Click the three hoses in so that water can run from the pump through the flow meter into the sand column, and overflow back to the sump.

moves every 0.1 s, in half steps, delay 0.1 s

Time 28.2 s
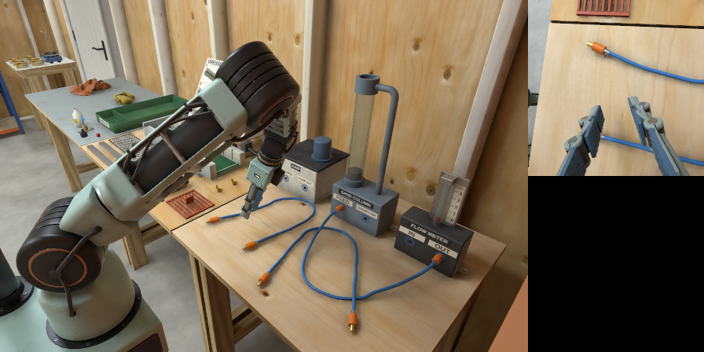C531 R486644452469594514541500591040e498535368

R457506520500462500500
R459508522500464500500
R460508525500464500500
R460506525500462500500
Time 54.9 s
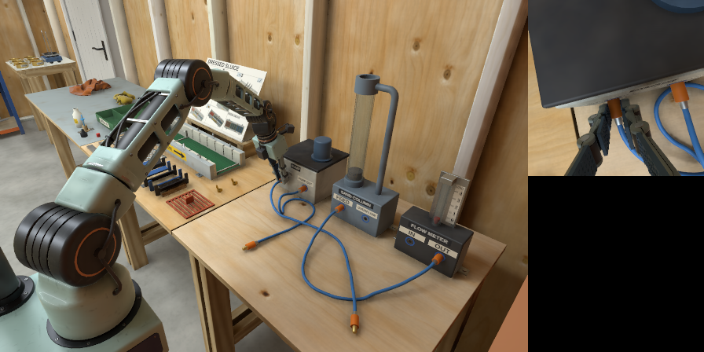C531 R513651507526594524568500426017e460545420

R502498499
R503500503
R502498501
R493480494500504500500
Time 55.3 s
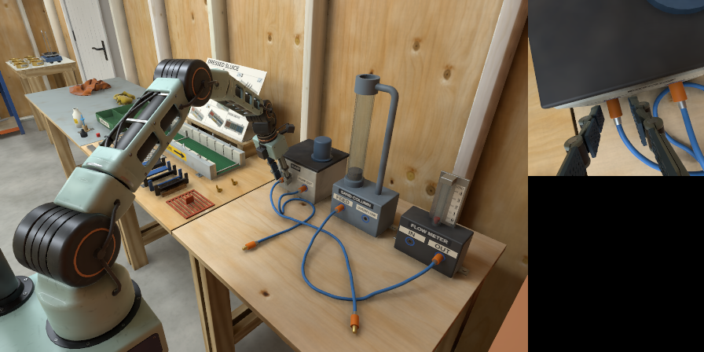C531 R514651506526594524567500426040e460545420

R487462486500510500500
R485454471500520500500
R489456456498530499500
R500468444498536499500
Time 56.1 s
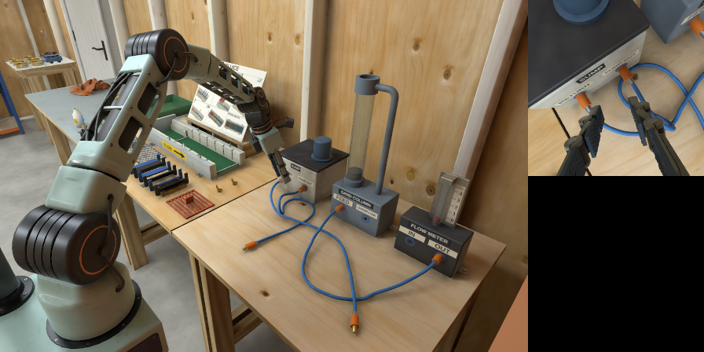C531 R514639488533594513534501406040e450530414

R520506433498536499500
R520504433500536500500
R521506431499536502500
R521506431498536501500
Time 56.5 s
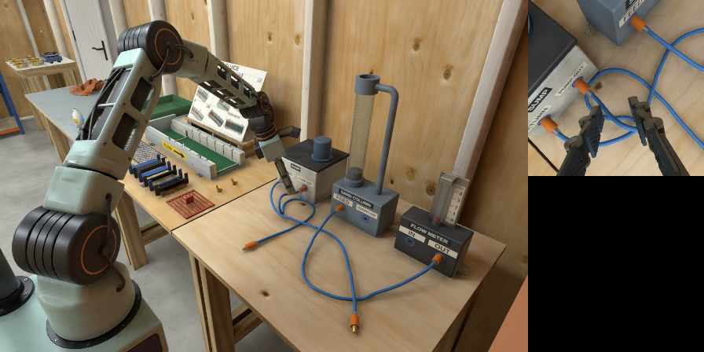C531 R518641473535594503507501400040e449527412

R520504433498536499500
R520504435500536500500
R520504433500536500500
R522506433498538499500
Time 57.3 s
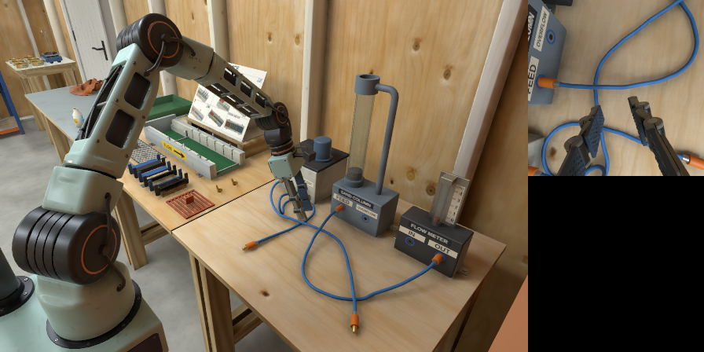C531 R527643443531594484453500412040e450526410

R521504431500536500500
R519506430500536500500
R520504433500536500500
R520506433498536501500
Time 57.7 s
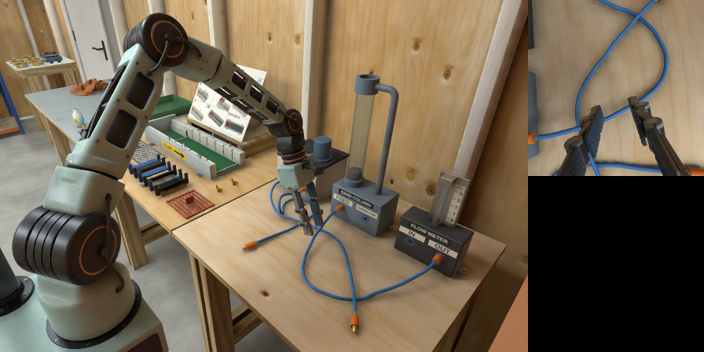C531 R532644428525594477431501428040e454526409

R520506433498536501500
R520506435500536500500
R520504433500536500500
R521504431500536500500
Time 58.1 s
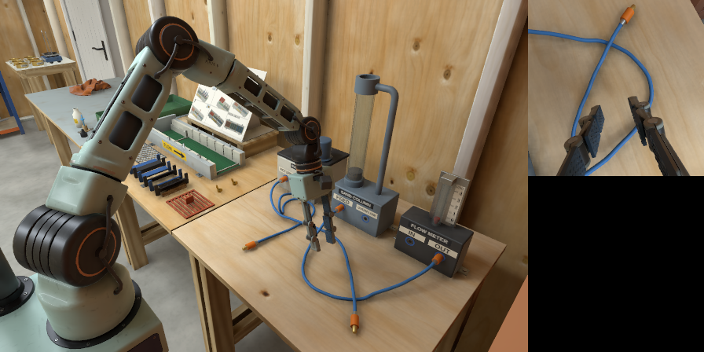C531 R536645413517594470413500450040e459528408

R520506433500536500500
R520506433500536500500
R520506435500536500500
R520504433498536499500
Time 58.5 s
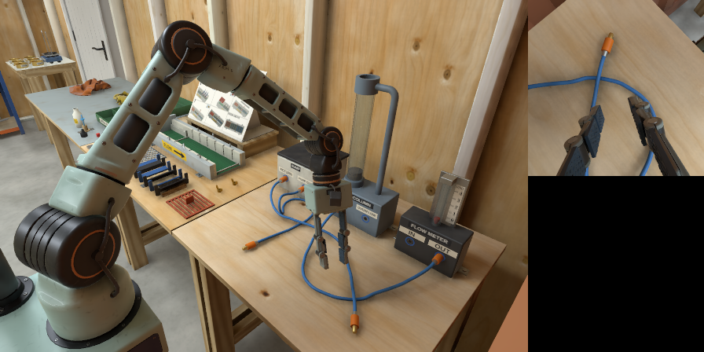C531 R541647398508594467403500476040e467530406

R520504435498536499500
R518506432500536500500
R518506432500534500500
R517504443501532498500
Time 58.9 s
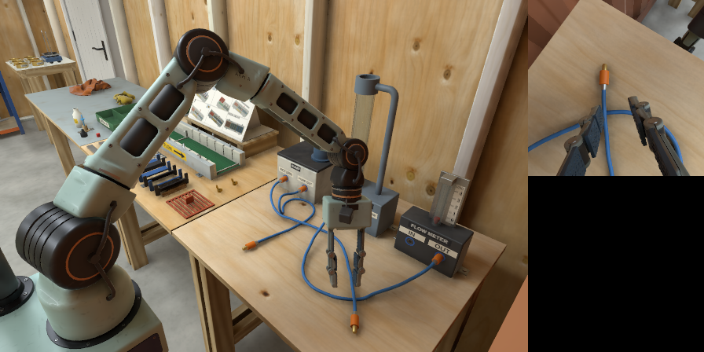C531 R545648383498594466400500503040e475534402

R515504452501526498500
R512502464500520500500
R507502473500514500500
R504502486
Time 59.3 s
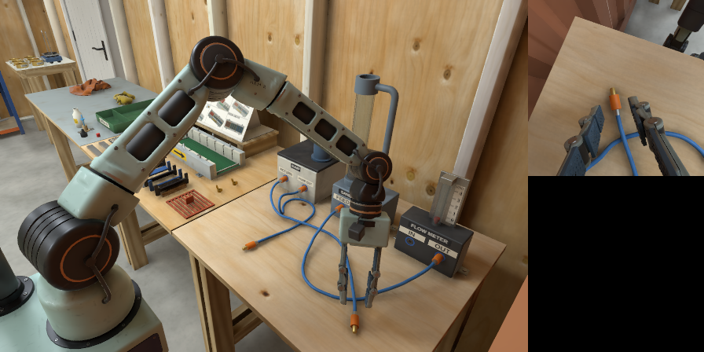C531 R548648374492594467402500522040e480536400

hold
hold
hold
R499520502
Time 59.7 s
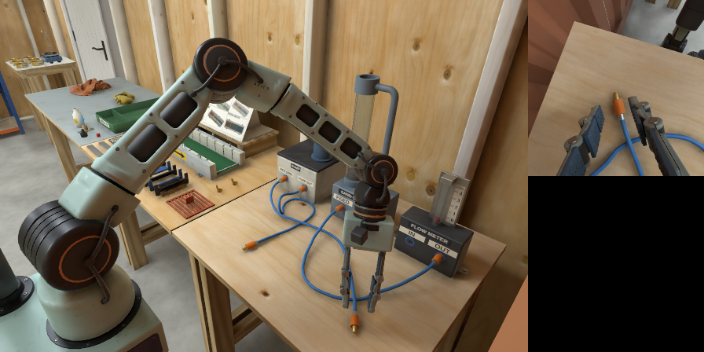C531 R549649373492594467403500523040e480536399

R501540502
R502548501
R502542499
R500534500
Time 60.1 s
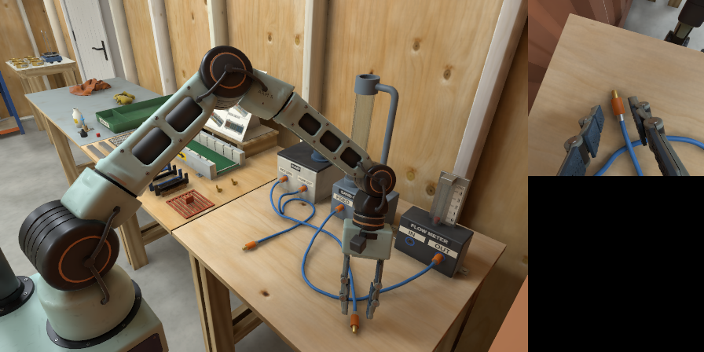C531 R549657373492594467403500523040e483541401

R500524500
R500512500
hold
hold
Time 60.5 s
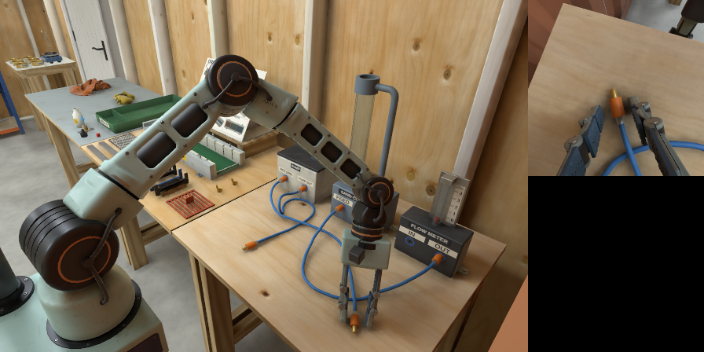C531 R549661373492594467403500523040e484543401

hold
R500500500500500500460
hold
hold
hold
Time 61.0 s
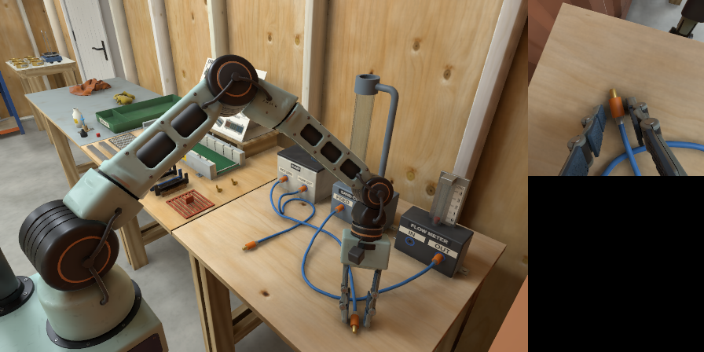C531 R549661373492594467403500523022e484543401

hold
hold
hold
hold
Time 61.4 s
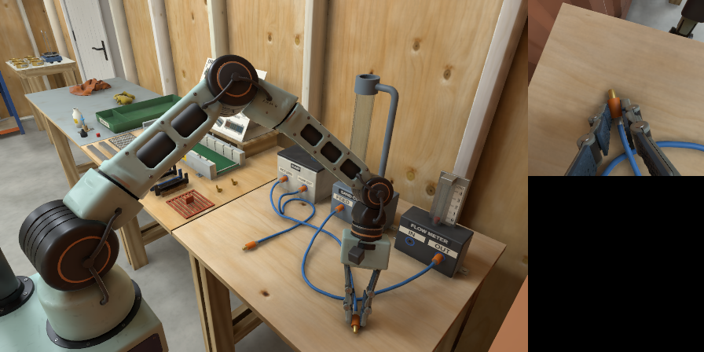C531 R549661373492594467403500523017e484543401

R500484500500496500500
R500468500500488500500
R499462502498478499500
R501464502498468501500
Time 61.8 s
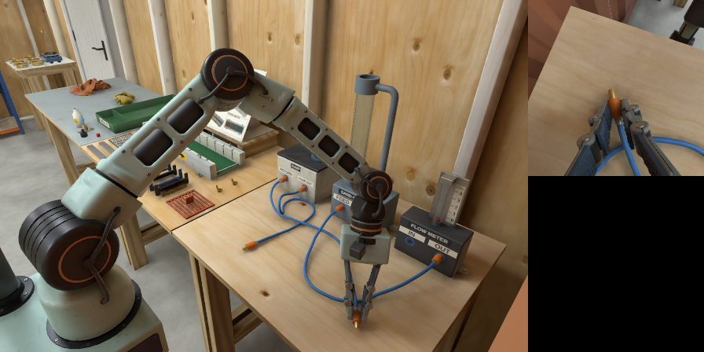C531 R549656373496594466401501514017e481538401

R502464509498464501500
R503464513498464499500
R503470521498466499500
R503476528498464501500
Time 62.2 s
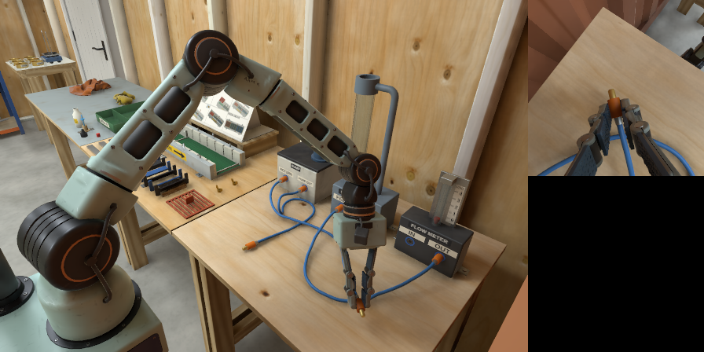C531 R549648376505594465401501487017e475531400

R504482532498464501500
R505486536500464500500
R505492536500464500500
R504496538500464500500
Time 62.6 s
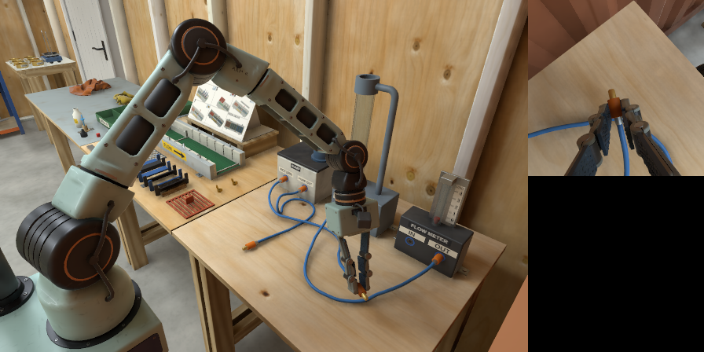C531 R550645383515593467408500460017e470527400

R504498538498464499500
R504500538498464499500
R504502540501464498500
R504502538501464498500
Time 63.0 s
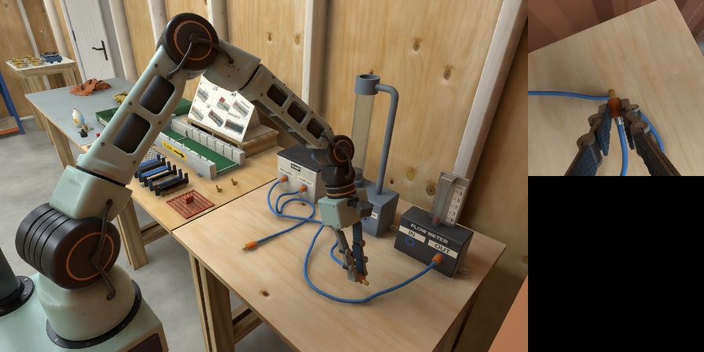C531 R551645392524593471423500436017e467525400

R504500538500464500500
R504500538500464500500
R504500538500464500500
R504502538501464498500
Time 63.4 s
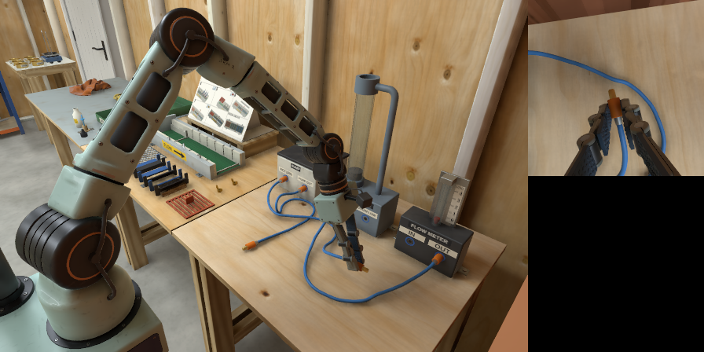C531 R552645401531592478444500417017e466523399

R504502538501466498500
R504500538500466500500
R504500538500464500500
R504500538501462498500
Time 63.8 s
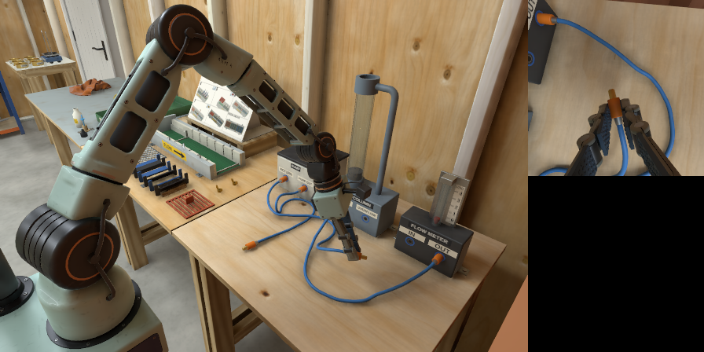C531 R553645409537592487468500405017e466522397

R504502538501464498500
R504502538500464500500
R504500540500464500500
R504500540502464499500
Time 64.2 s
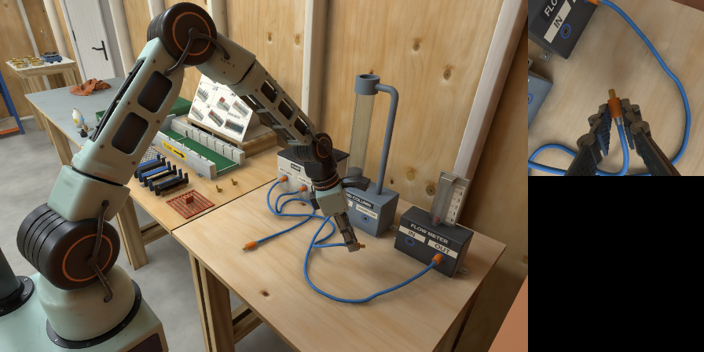C531 R554646418540592498495500400017e468521394

R504500540502464499500
R504502538501464498500
R504504538500464500500
R507506537500464500500
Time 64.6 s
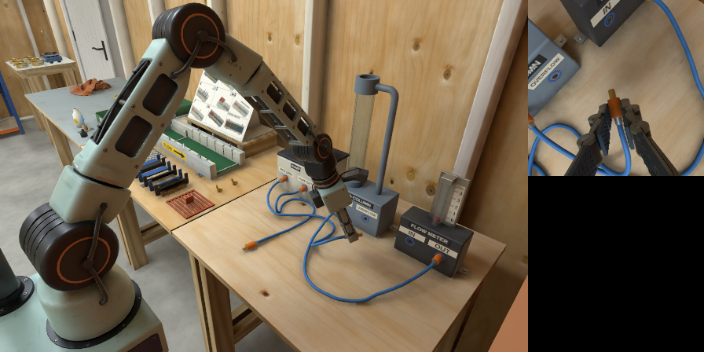C531 R555646426540591509523500403017e473520389

R509508536502464501500
R511508536502464499500
R513510535502464499500
R514512533502464501500
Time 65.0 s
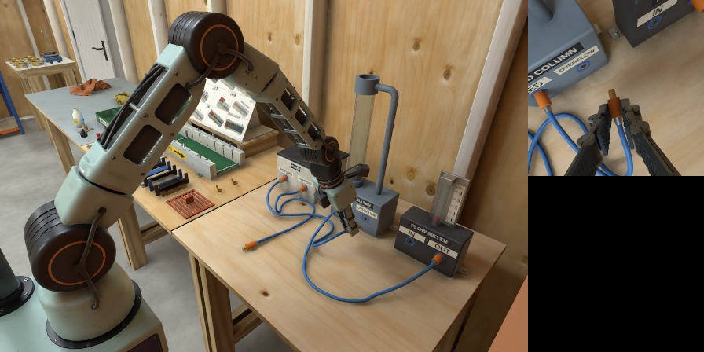C531 R557648434537591520549500413017e481523383

R516512527502468501500
R515512521502474499500
R513510514502482499500
R511508511500488500500
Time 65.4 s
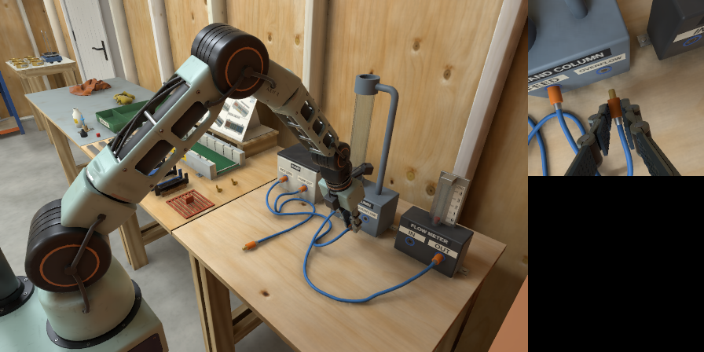C531 R560650439532591527565500424017e489528377

R507504506500494500500
hold
hold
hold
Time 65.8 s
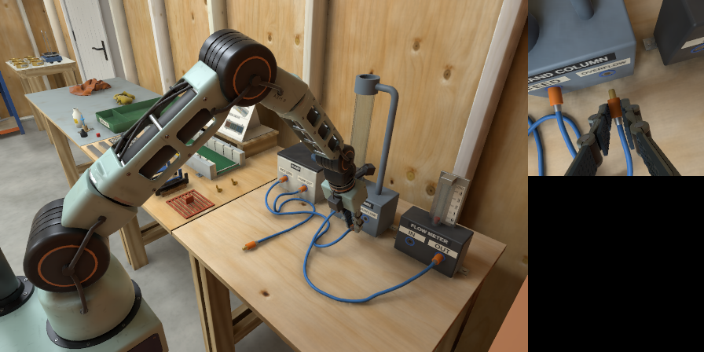C531 R561651440532591528567500426017e490529376

R510500509
R519498513
R519498515499500502500
R515498512
